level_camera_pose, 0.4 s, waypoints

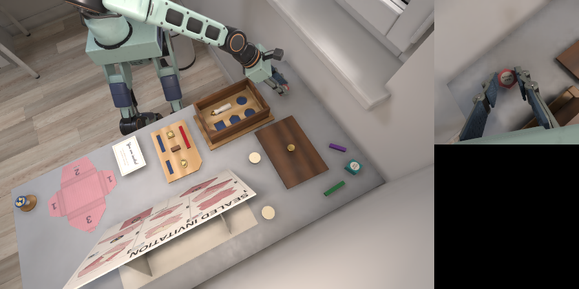R 165 713 516, 62 79 -1, -1 -1 -100, 35. Base. Camera 748, -9 92 39, 100 9 0
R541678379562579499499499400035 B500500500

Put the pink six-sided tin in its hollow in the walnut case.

R525656369558579478461503408029
